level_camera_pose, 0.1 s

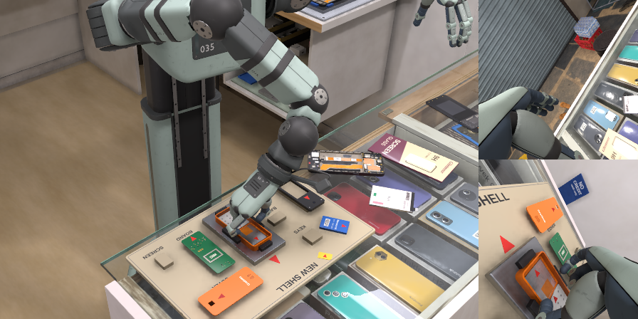R 16 783 819, -13 98 15, -75 0 -66, 27, tips 14 12 91, 14 66 91, 5 38 54, -8 36 48. L 373 501 1059, 0 100 0, -50 0 87, 81, tips 13 10 103, 18 -89 104, 3 -89 105, -11 -90 102. Base. Camera 818, 0 61 80, 100 0 0
R504696455487598515425500434027t500500500i500500500m500500500r500500500 L593625515500600500450500587081t500500500i500500500m500500500r500500500 B500500500

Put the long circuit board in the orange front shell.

R504694455487598514425500434025t500501500i500499500m500499505r500499505
